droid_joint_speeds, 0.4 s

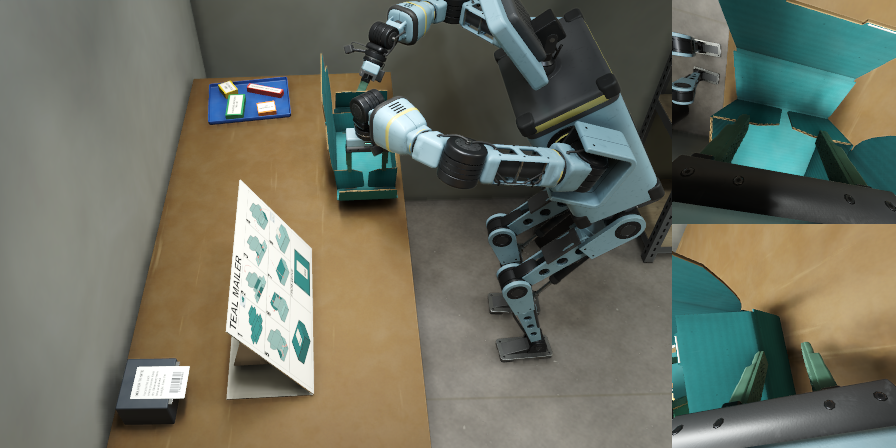R joints 125 58 -89 103 -84 53 -129, 602 -225 80, 42 49 -77, 0 -84 -54, 43. L joints 140 17 -105 76 -71 85 -34, 588 84 88, 2 -2 -100, 100 1 2, 83. Torso joints 338. Base. Camera 659 1433 1323, 1 -68 -74, -100 2 -4

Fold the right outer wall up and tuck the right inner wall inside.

[0.07, -0.29, -0.04, 0.04, -0.27, 0.08, 0.40, 0.60, -0.03, 0.01, -0.01, 0.01, -0.02, -0.02, -0.01, 0.34, 0.000, 0.000, 0.000, -0.002]
